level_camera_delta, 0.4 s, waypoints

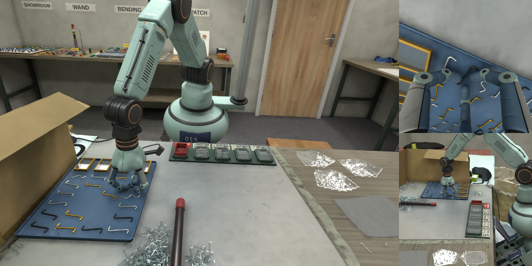R -184 482 567, 0 100 1, -12 1 -99, 17, tips 0 -17 133, 14 8 132, -15 8 132. Base. Camera 488, 2 45 89, 100 -4 0

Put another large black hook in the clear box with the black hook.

R500501500500500500492t500505500i496498500m504498500
